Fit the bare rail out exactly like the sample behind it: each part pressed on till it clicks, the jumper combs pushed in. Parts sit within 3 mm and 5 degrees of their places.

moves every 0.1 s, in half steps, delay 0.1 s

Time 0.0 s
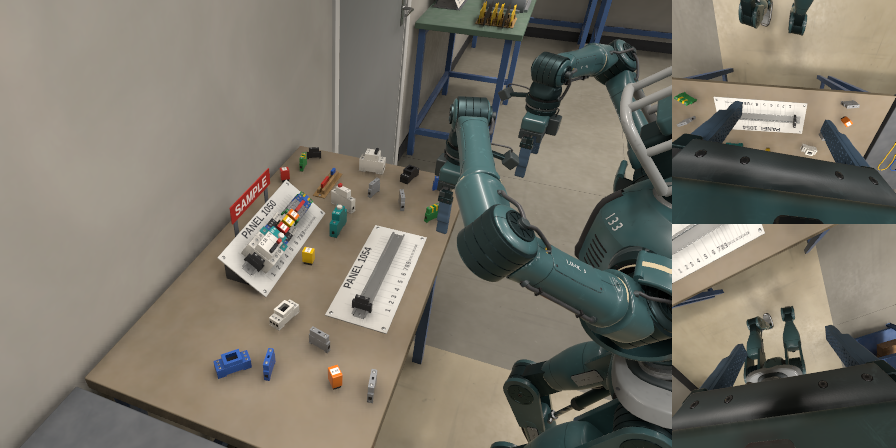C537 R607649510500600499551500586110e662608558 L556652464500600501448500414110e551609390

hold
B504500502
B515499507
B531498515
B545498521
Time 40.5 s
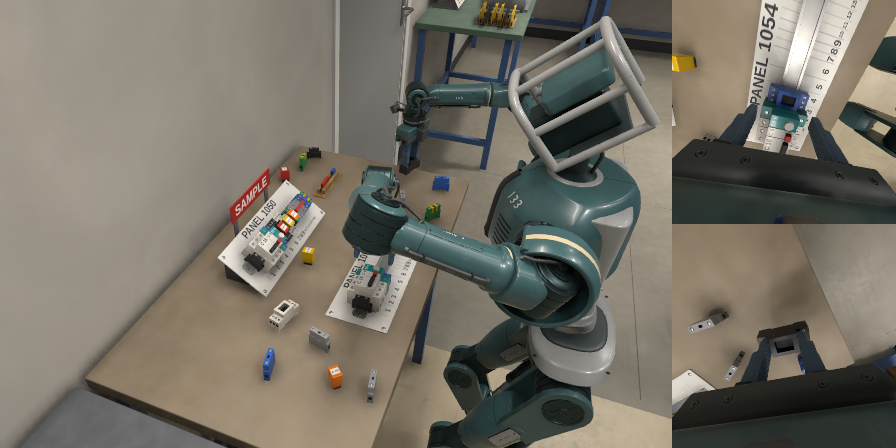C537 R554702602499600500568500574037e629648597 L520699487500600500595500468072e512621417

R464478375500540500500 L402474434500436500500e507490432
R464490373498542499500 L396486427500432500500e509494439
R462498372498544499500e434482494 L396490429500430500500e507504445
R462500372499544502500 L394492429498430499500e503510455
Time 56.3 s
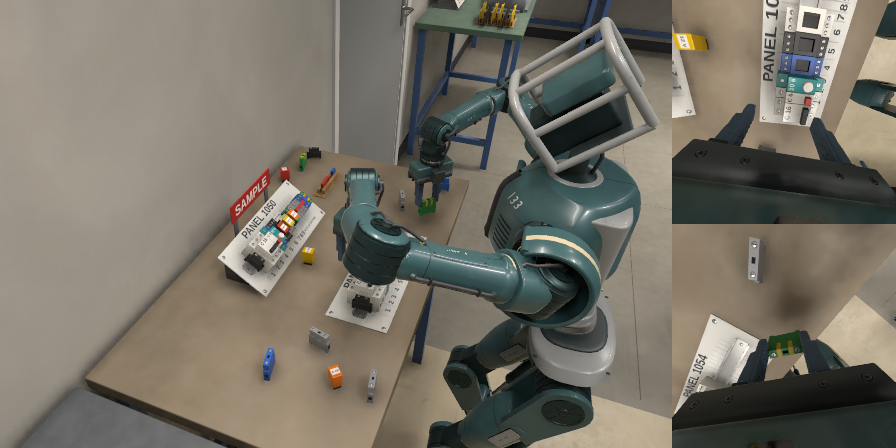C537 R559703547500600500593500537043e615645596 L509696474500600500588500452077e512624400

R415498387499568502500 L430510393500512500500
R417506388499566502500 L434520398500512500500
R422514396499562502500 L443532410497512501500
R434520415499552502500e412500431 L456540432497508501500
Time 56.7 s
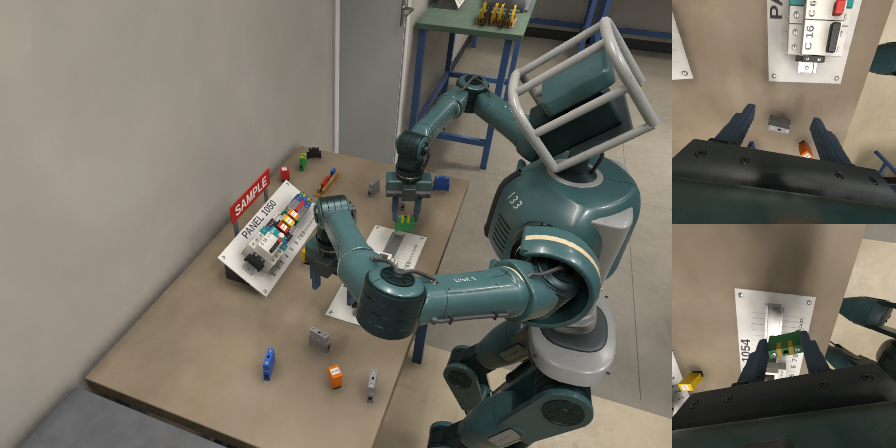C537 R541701524501600501599499490043e584640584 L495697452500600501583500444077e516630380

R457526447499534502500 L475538462500504500500
R479524476499518502500 L490526486500502500500e502506494
R494516494 L499514497
hold
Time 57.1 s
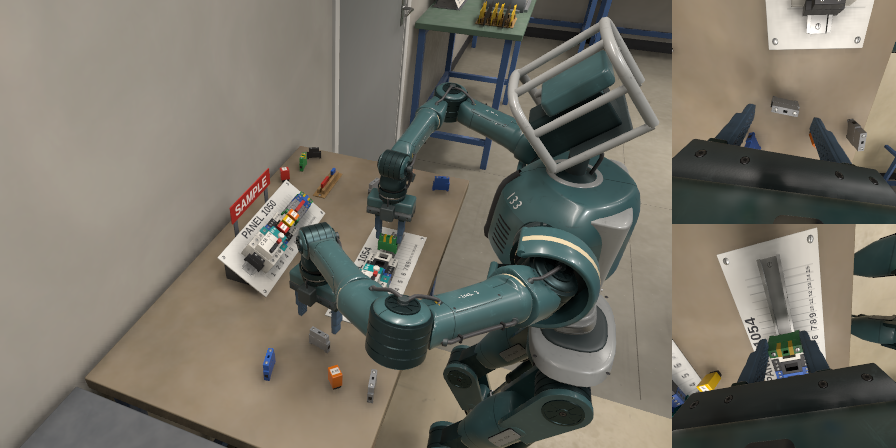C537 R532706511501600500593499464043e571641573 L488705442500600500580500441077e518635374

L500500500
hold
hold
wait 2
R498508495499500502500 L503514499500500500487
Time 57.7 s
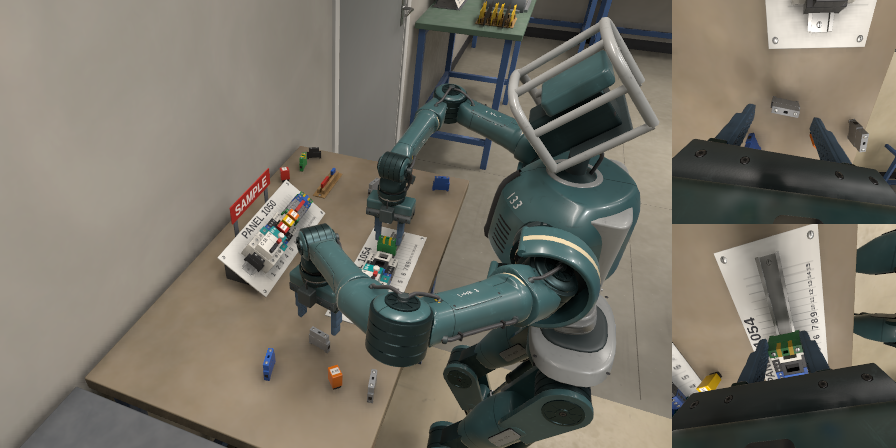C537 R532706511501600500593499463043e571642573 L488705442500600500580500441077e518635375

R496516488 L503530497500498500500
R498522489 L503540497
R498522493 L503536499
R499520497 L503528499
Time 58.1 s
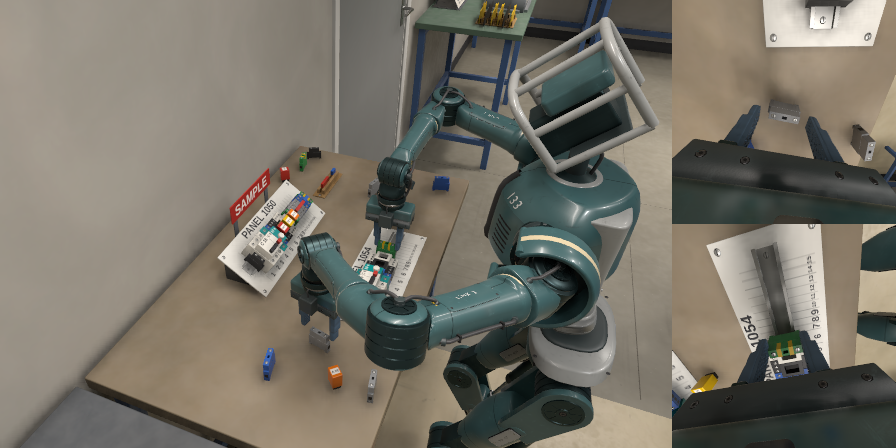C537 R531710509500600500593500463043e570643572 L489711441500600500581500441064e518636375

R500518500 L502520501
R500516500
R500516500
R500518500
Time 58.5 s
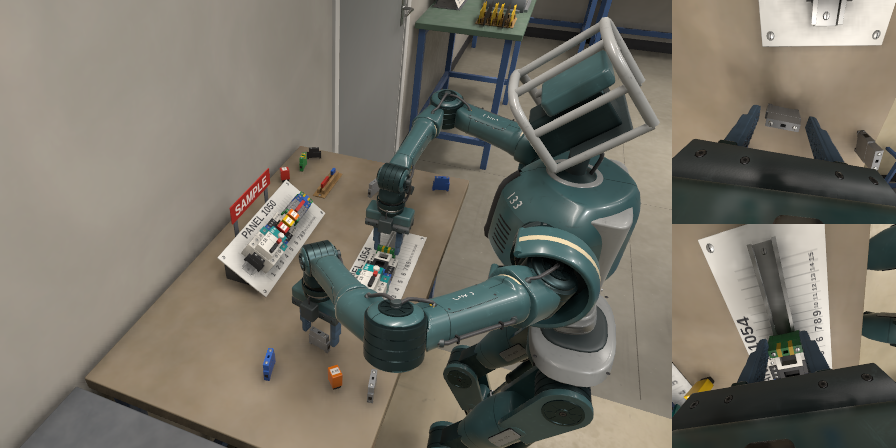C537 R531713509500600500593500463043e569645572 L489715441500600500581500441064e517638375

R500524500
hold
hold
R502516501
R502508501
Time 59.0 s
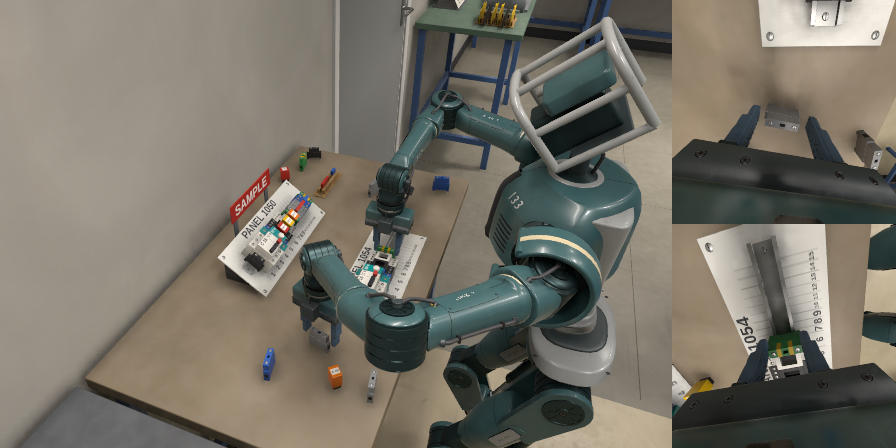C537 R531713509500600500593499463043e569645572 L489715441500600500581500441064e517638375

R502502501
R500498500
R500496500
L500500500
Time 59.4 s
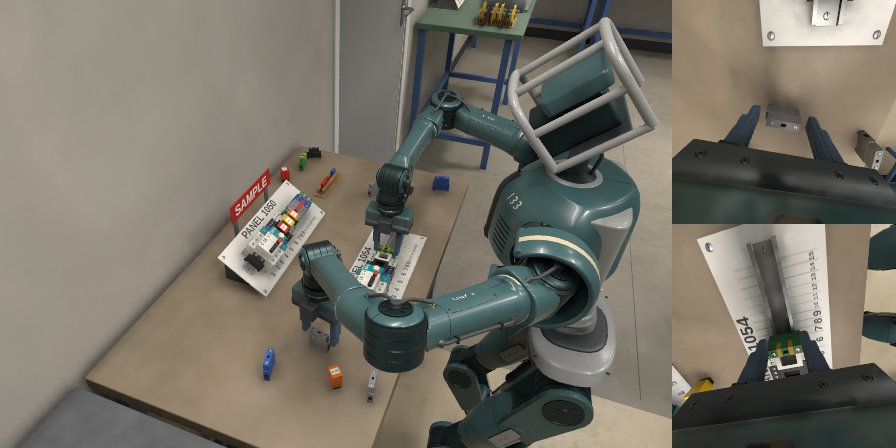C537 R531713509501600500593499463043e569645572 L489715441500600500581500441064e517638375

hold
hold
R500500500
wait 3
R500500500500500500535 L500500500500500500468
hold
hold
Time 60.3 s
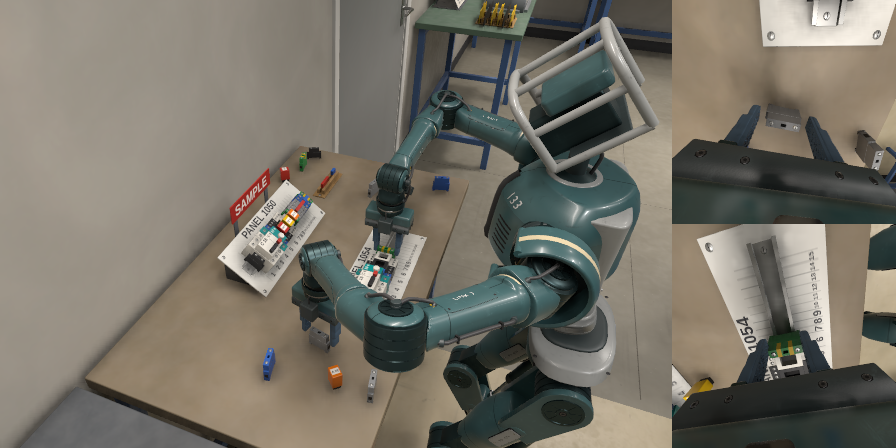C537 R531713509501600499593499463048e569645572 L489715441500600500581500441064e517638375

hold
hold
hold
hold
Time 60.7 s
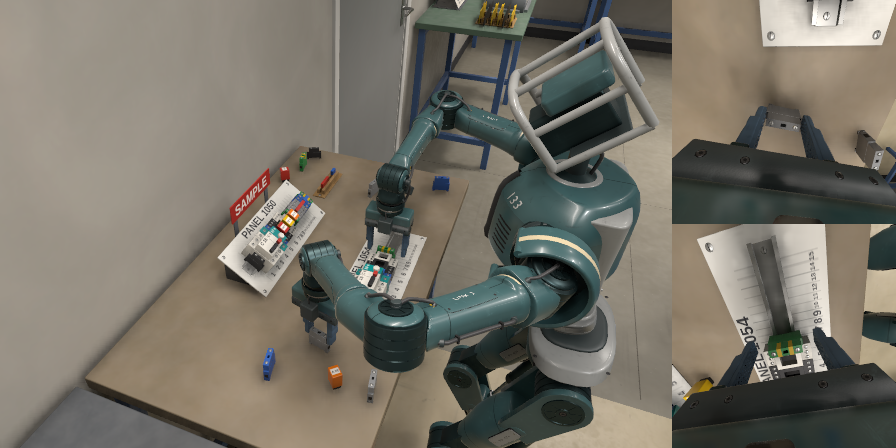C537 R531713509501600500593499463078e569645572 L489715441500600500581500441044e517638375

hold
R501492504500498500500 L500492500
R500476513500494500500 L502472501
R499462534500484500500 L504444508
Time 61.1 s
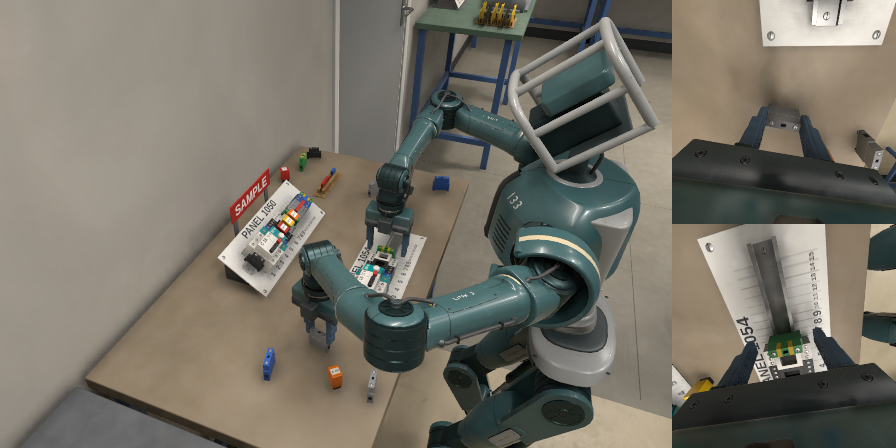C537 R531713509501600500593499464078e569645572 L489714441500600500581500441043e517638375

R494464570500468500500 L510414519500498500500
R492472601500452500500 L521398537500496500500
R492482620500444500500 L536404561500494500500e495450538
R492488626501440498500 L548424581498492499500
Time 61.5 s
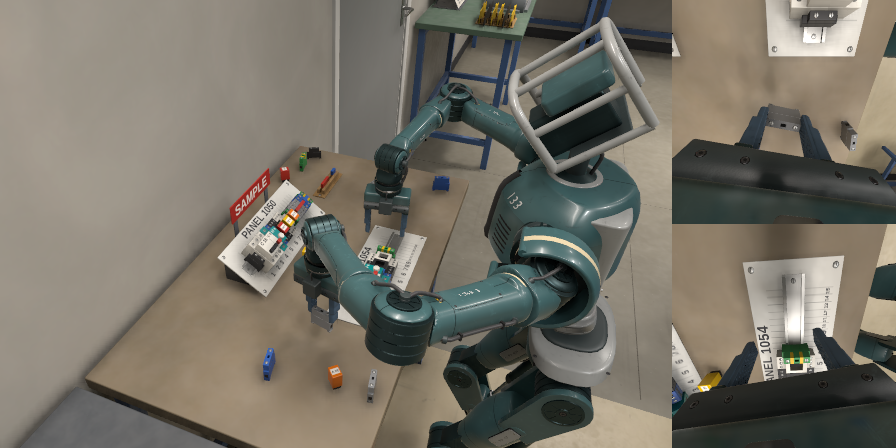C537 R530706522500600500599500484078e578643579 L491698445500600501582500442043e518633375

R492492626501440498500 L557450596498492499500
R490494626501440498500 L563474605500490500500
R490496626502440501500 L565490610502490501500e483470598
R492496626502438501500 L565498610503490499500e488474602
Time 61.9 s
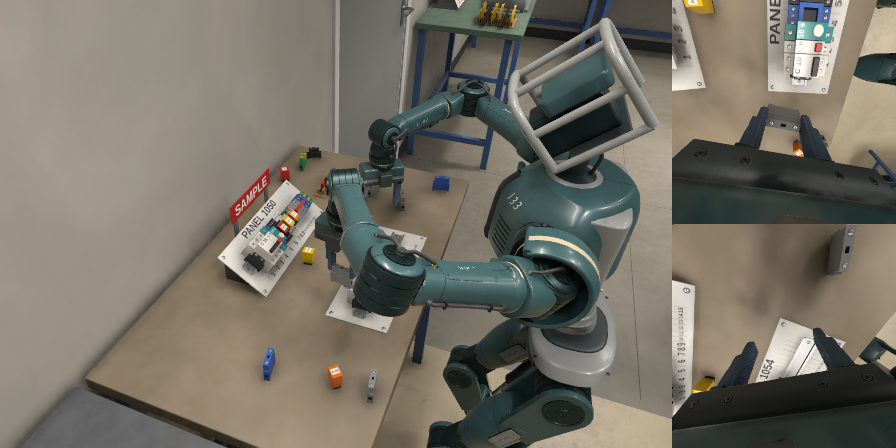C537 R528703548500600499596500527078e591644588 L503687464500600499585500448043e515624391

R492496626500438500500 L565500610501490498500e494478608
R492498620501442498500 L565502610500490500500
R493504610501446498500 L565506612502490501500
R494508589503456499500 L564518607502490501500
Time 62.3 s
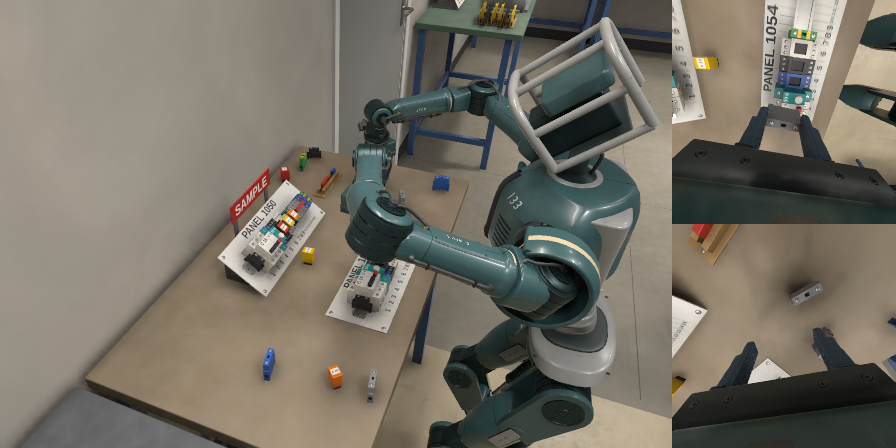C537 R525703574500600499576501565078e598645591 L517686487500600499589500454043e513619414

R496512558502472501500 L562536602502490501500
R496512528502484501500 L552556588502492501500e519522602
R499508510 L537574564500494500500e514532579
L522576540e507536553
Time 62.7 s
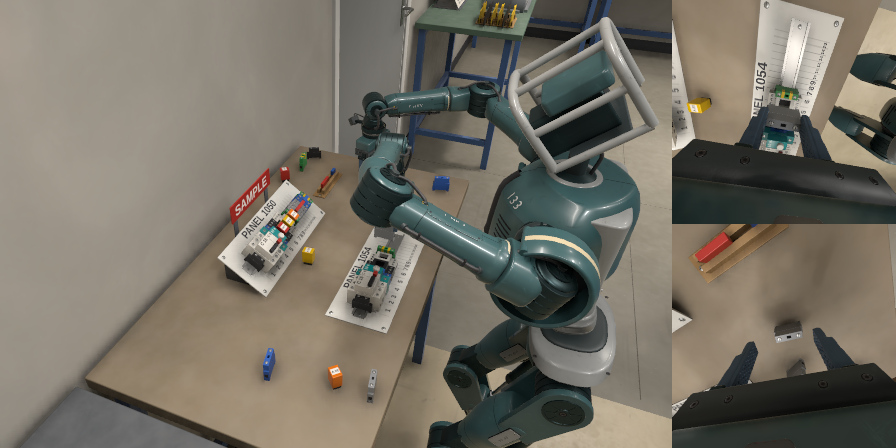C537 R524705588500600500559500581078e599647592 L529694509500600499592500460043e516621437

L509560518502498501500
L501536504
L498516499
hold
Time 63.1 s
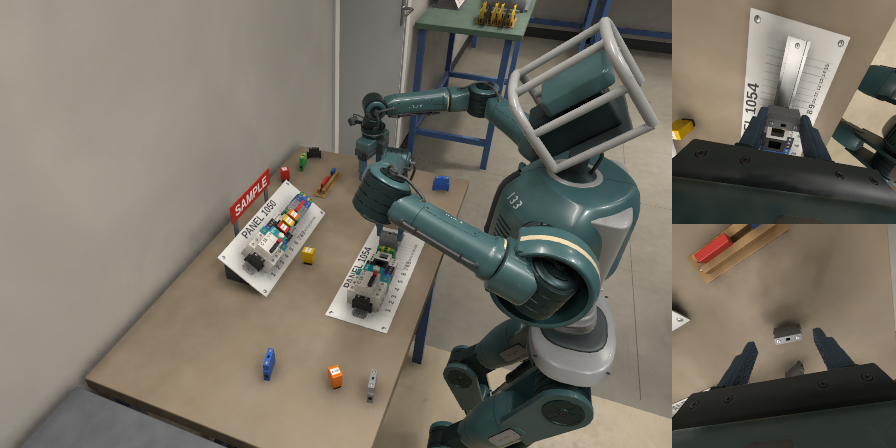C537 R524705588500600500559500581078e599647592 L532706514500600500593500462043e517627445

hold
R500500500
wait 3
R504516501500502500486 L498510493
R506530502 L495518485501500498500
R507538505 L495522485
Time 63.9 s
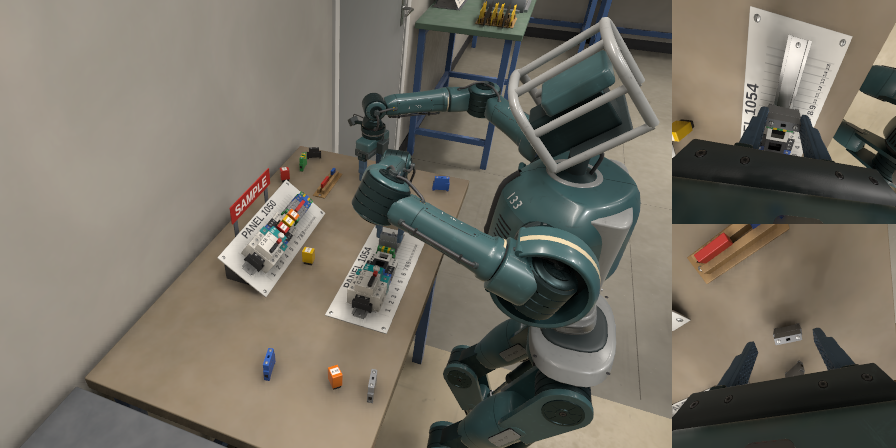C537 R524705588500600500559500581078e599647592 L532706514500600500593500462043e517628444

R505536504 L496522492
R504530501 L499520497
R502522501 L500518500
R500510500500502500500 L500516500
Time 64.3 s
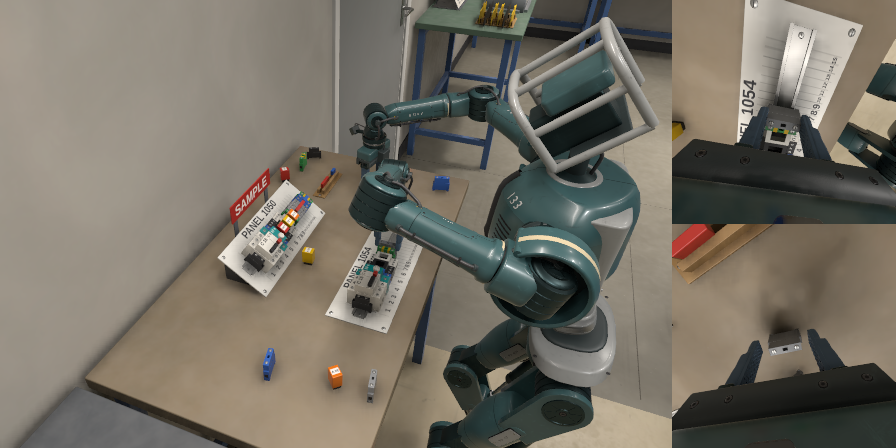C537 R526714589500600500559500580064e600650592 L531712512501600500593499462043e515630443

L500516500
L500518500
L500524500
hold
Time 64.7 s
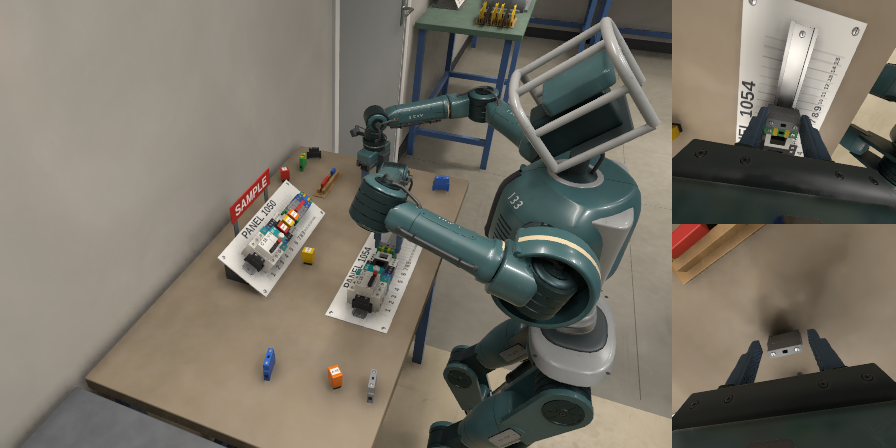C537 R526715589500600501560500580064e599651592 L532713512501600500593500462043e515631444

hold
L498514499
L500506500
L500502500
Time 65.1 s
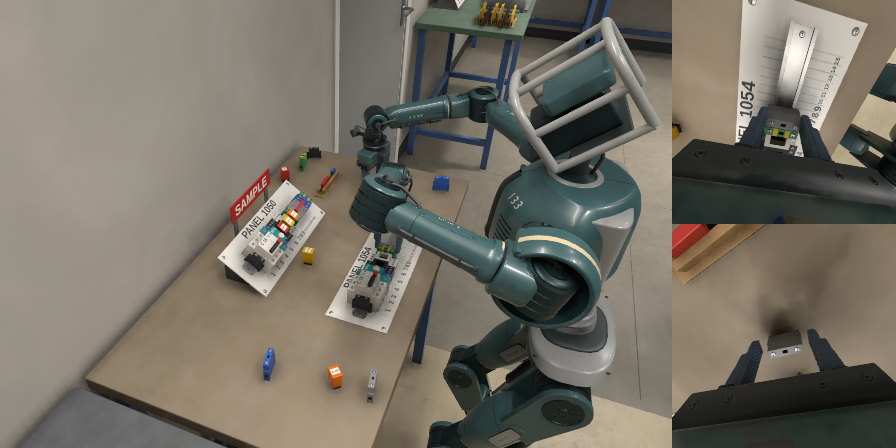C537 R526715589500600500560500580064e599651592 L532713512501600500593499462043e515631444

L500496500
R500500500
hold
hold
L500500500
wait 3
R500500500500500500468 L500500500500500500535
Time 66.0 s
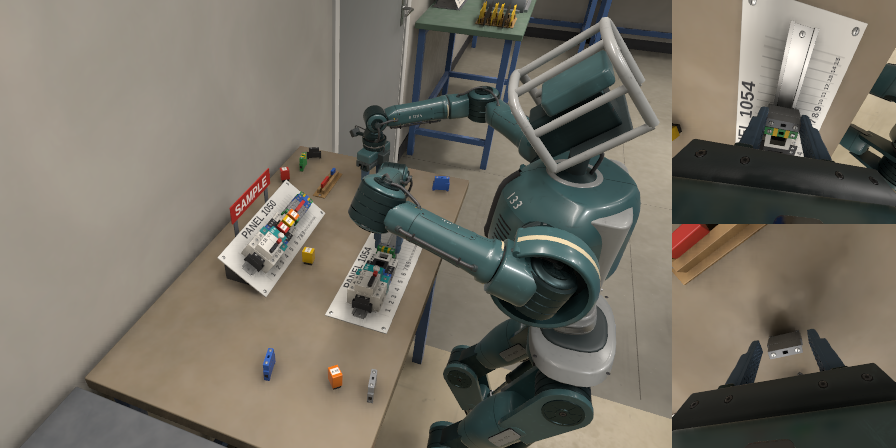C537 R526715589500600500560500580064e599651592 L532713512501600500593499462043e515631443

hold
hold
hold
hold
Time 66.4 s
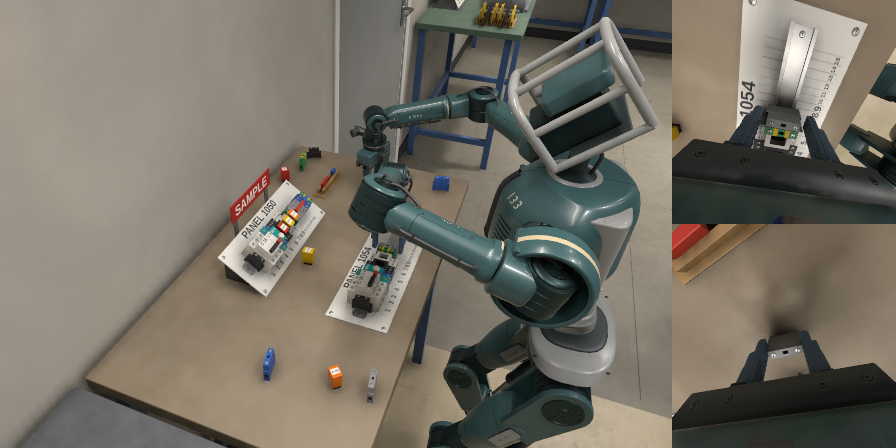C537 R526715589500600500560500580044e599651592 L531713512501600500593499462062e515631443

hold
hold
hold
L501490498
L499468496500502500500
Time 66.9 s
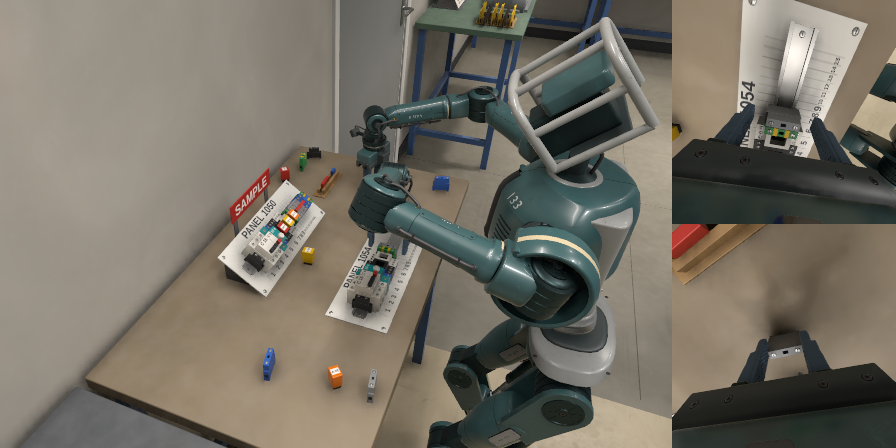C537 R526715589500600500560500580043e599651592 L532713512501600500593499462078e515631443

R501492498 L495444483500506500500
R500468494500502500500 L493428455500518500500
R501446473500514500500 L490430420500532500500
R505436432500534500500 L485448393500542500500
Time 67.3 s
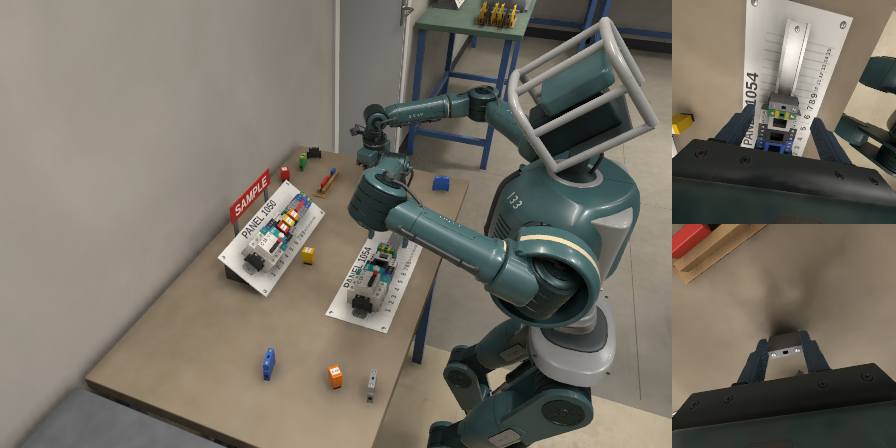C537 R526712589500600500560500580043e600650592 L531703507501600500590499457078e514626437

R509444395499554502500 L482470377498548499500
R513466373499566502500 L480488370498550499500e492500368
R514486363500570500500 L481498368498552499500e502508363
R514496359498572499500 L481502368499552497500e513516360
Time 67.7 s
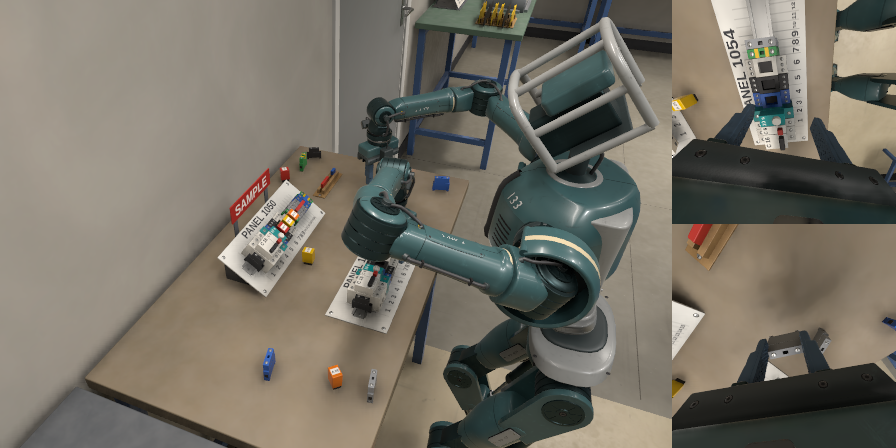C537 R528701569499600501584500554043e599646592 L527695483500600500571500430078e512622412

R514498357498574499500 L481502368498552499500
R516502357499574502500e441486469 L481502368498552499500
R515506361499572502500e437486463 L481502368498552499500
R514514371497568501500e433490455 L481502368498552499500
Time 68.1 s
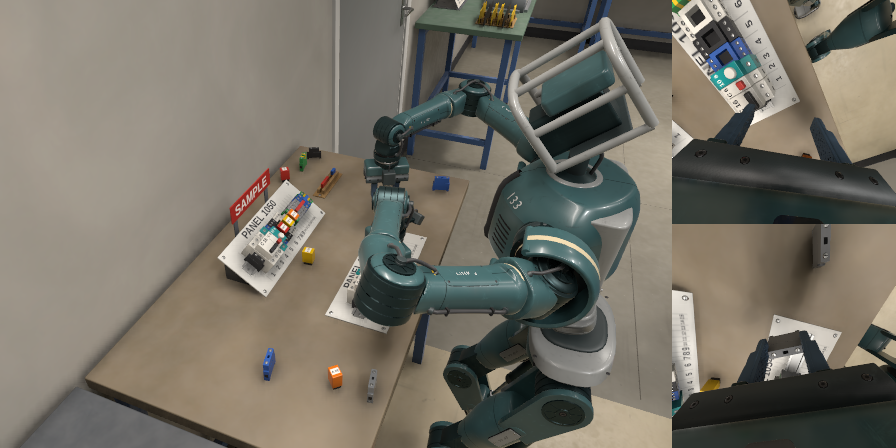C537 R531701540500600501600500505043e589643587 L523695456500600500540500409078e517627382

R512520394498558499500e441500458 L481504366498552499500
R509524433500536500500 L481508368498552499500
R504522465500518500500 L483518375498550499500
R500514487 L485532391498544499500
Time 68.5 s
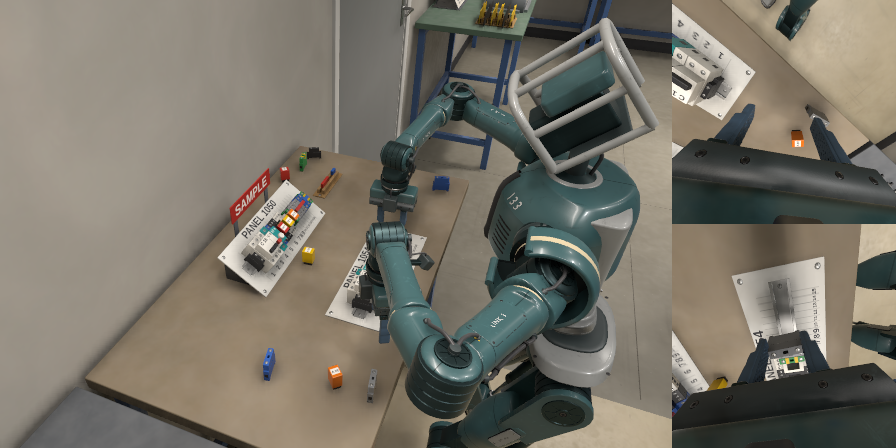C537 R534705518501600501594500466043e577643579 L519696429500600501504501400078e534640355

L490542414498534499500
L493542449498518499500
L497532478498508499500
L498516495
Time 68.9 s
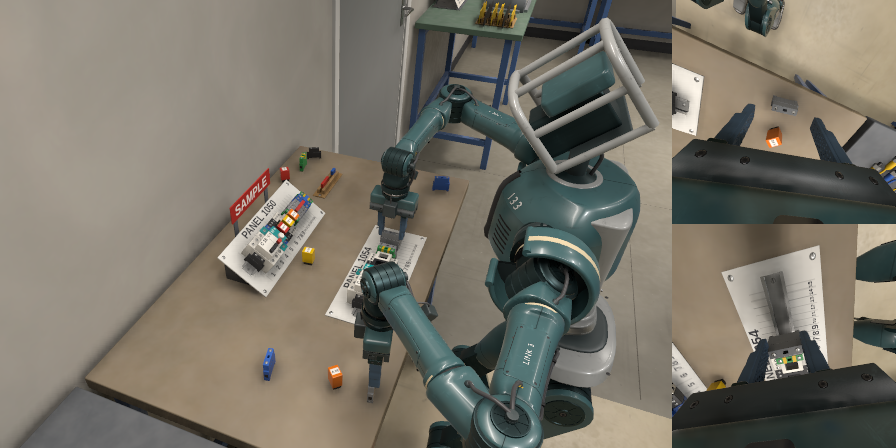C537 R534706517501600500593499464043e576644578 L517703411500600501480501402078e550651343

hold
hold
hold
hold
R499508496497502501500
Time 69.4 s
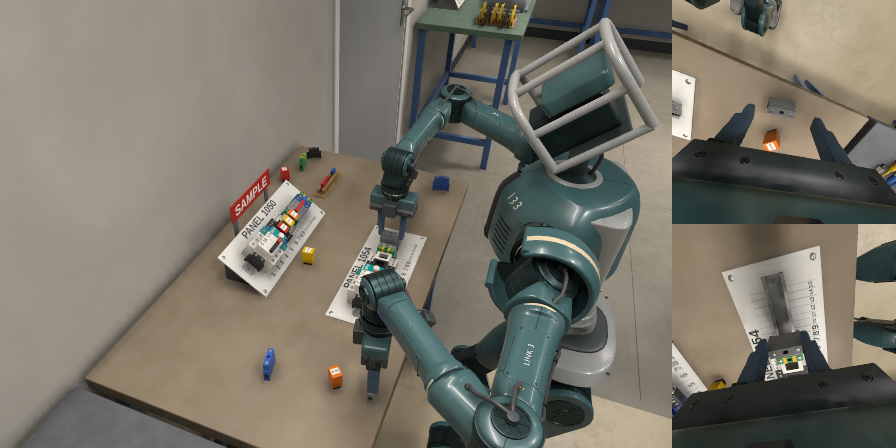C537 R534706517501600500593499464043e576644578 L517705410500600500479500402078e550651343

R498516489
R498522489
R496520492
R499520497
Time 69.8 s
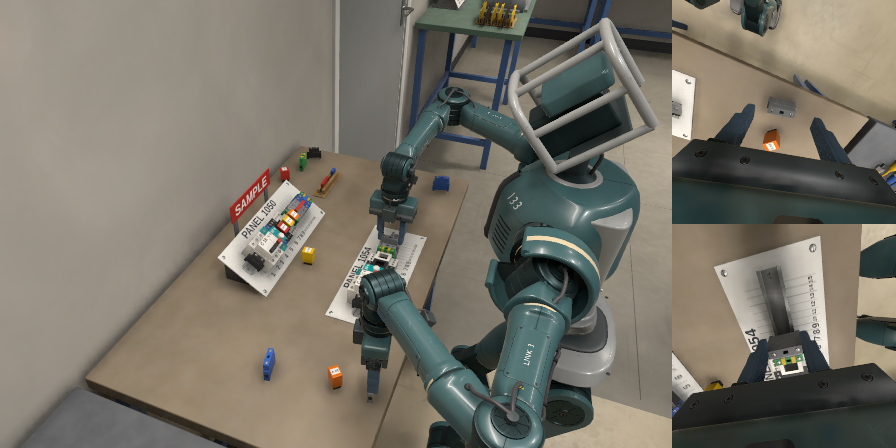C537 R534710515500600499593499463043e575645577 L516705410500600500479500402078e550651343

R500518500
R500516500
R500516500
R500516500
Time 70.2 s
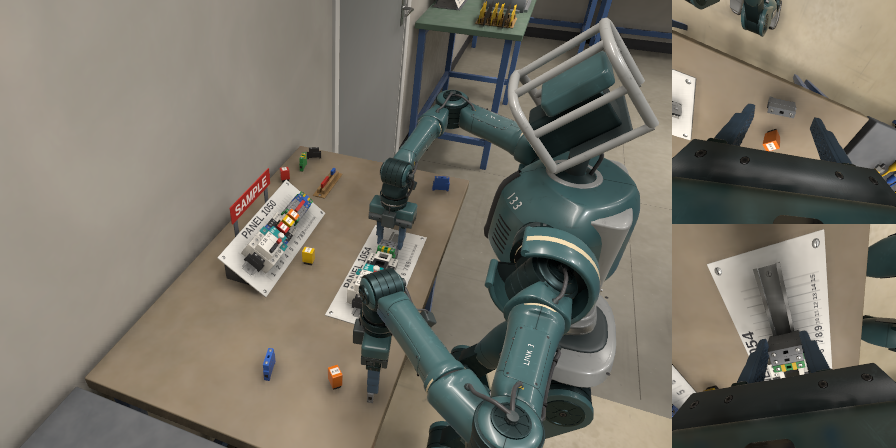C537 R534713515500600499593499463043e574647577 L516705410500600500479500402078e550651343

R500522500 L500502500
hold
hold
R500512500
R500504500
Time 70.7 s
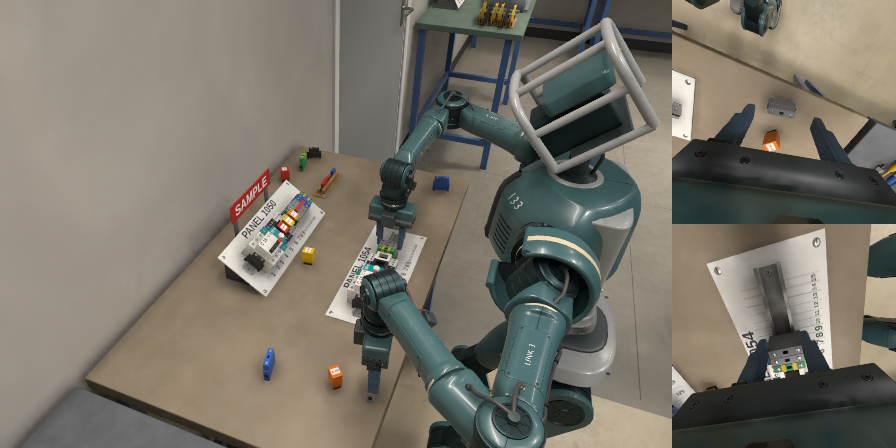C537 R533713515500600499593499463043e574648577 L517705410500600500479500402078e550651343

R500500500
R502494501
hold
hold
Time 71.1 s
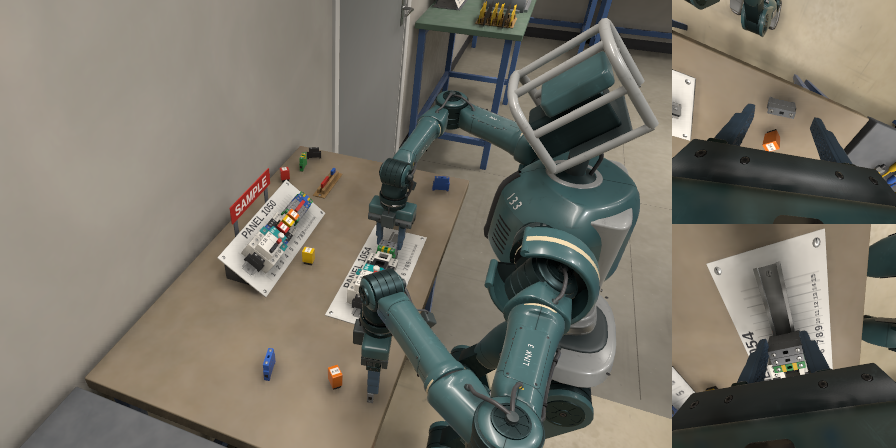C537 R533713515501600499593499463043e574648577 L517705410500600500479500402078e550651343

hold
R502500501
hold
R502500501500500500500
hold
R500500500
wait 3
R500500500500500500535
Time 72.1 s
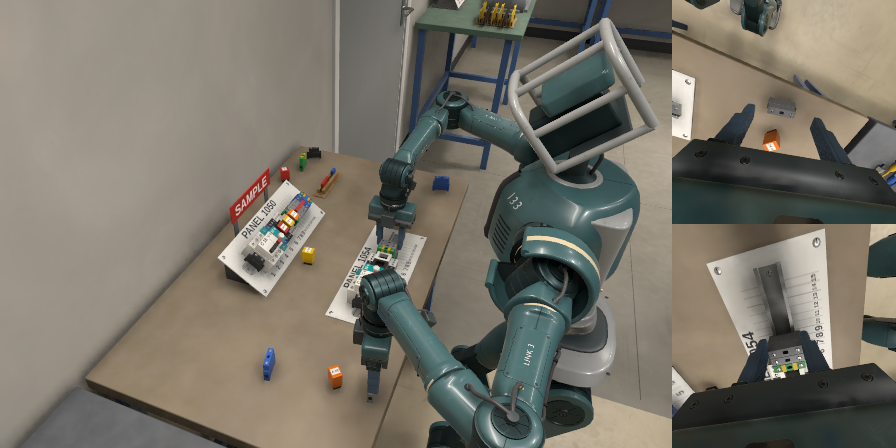C537 R533713515501600499593499463043e574648577 L517705410500600500479500402078e550651343

hold
hold
hold
hold
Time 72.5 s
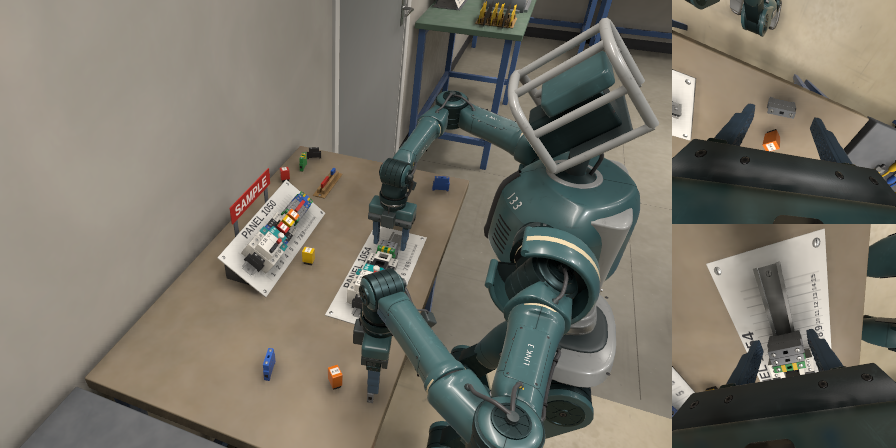C537 R533713515501600499593499463066e574648577 L517705410500600500479500402078e550651343

hold
R501496503500502500500
R504484514500508500500
R510474533502518501500
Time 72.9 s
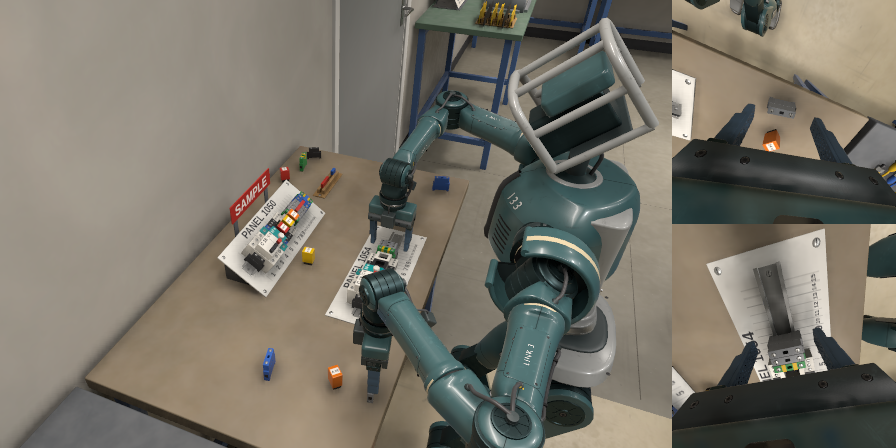C537 R533713515501600499593499462078e574648577 L517705410500600500479500402078e550651343

R518474568502540501500
R526478600500558500500
R529482623500570500500
R533482630500576500500
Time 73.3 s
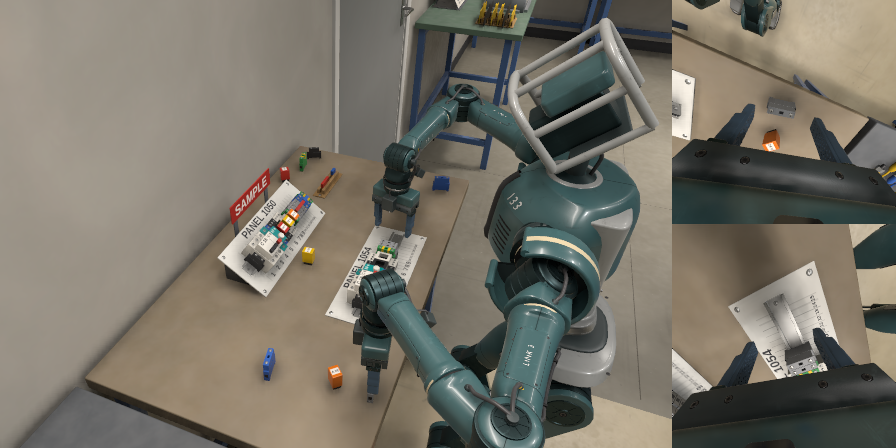C537 R537708528500600499580499440078e585645585 L517705410500600500479500402078e550651343

R534482633503578499500e606494544
R534482631503576499500e601494533
R533488624502570501500e591502524
R527496609502562501500e571508515
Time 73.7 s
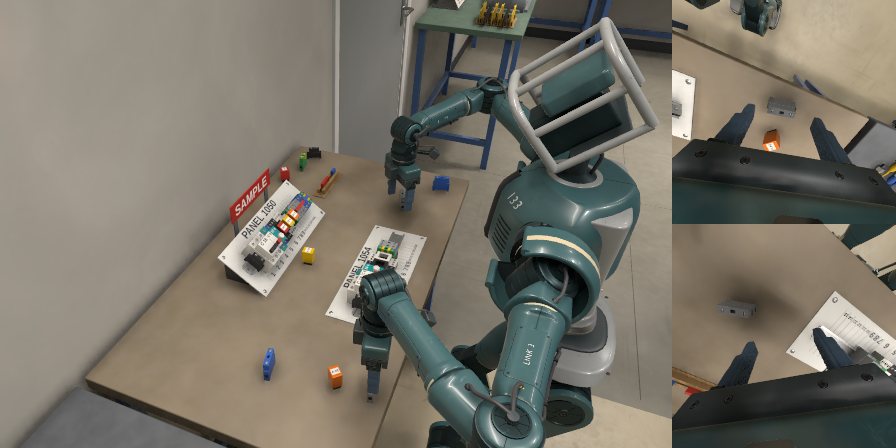C537 R543704555500600499536499407078e607645594 L517705410500600500479500402078e550651343

R520506575501544498500e542508506
R511510542501524498500e520506503
R502508518502510501500e506502500
R501504504502502501500
